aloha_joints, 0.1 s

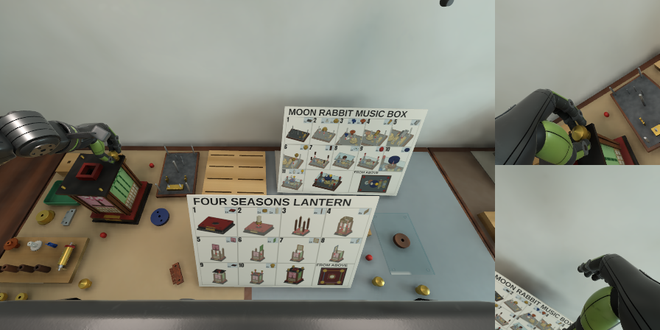R joints 116 49 -73 83 82 -97 33, 529 -289 572, -1 0 -100, 100 0 -1, 96, tips 15 -12 123, 21 106 124, 4 106 125, -13 107 122, -28 104 102. L joints 105 80 -121 116 53 -49 56, 457 377 215, 0 1 -100, -100 -8 0, 18, tips 16 -31 124, 24 -63 125, 6 -64 125, -10 -42 57, -22 -42 51. Torso joints 477. Base. Head 0 55. Camera 94 1 685, 57 0 -82, 0 -100 0
[1.828, 1.404, -2.116, 2.025, 0.924, -0.850, 0.973, 0.19, 0.016, -0.031, 0.124, 0.024, -0.063, 0.125, 0.006, -0.064, 0.125, -0.010, -0.042, 0.057, -0.022, -0.042, 0.051, 2.018, 0.850, -1.277, 1.447, 1.425, -1.699, 0.567, 1.00, 0.015, -0.012, 0.123, 0.021, 0.106, 0.124, 0.004, 0.106, 0.125, -0.013, 0.107, 0.122, -0.028, 0.104, 0.102, 0.477, 0.000, 0.000, 0.000, 0.001, 0.960]

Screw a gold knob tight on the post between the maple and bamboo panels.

[1.836, 1.441, -2.115, 1.938, 1.224, -0.680, 0.436, 0.03, 0.015, -0.042, 0.121, 0.023, -0.057, 0.124, 0.006, -0.058, 0.123, -0.010, -0.042, 0.056, -0.022, -0.041, 0.051, 2.018, 0.849, -1.277, 1.445, 1.424, -1.699, 0.567, 1.00, 0.015, -0.012, 0.123, 0.021, 0.106, 0.124, 0.004, 0.106, 0.125, -0.013, 0.107, 0.122, -0.028, 0.104, 0.102, 0.477, 0.000, 0.000, 0.000, -0.002, 0.958]
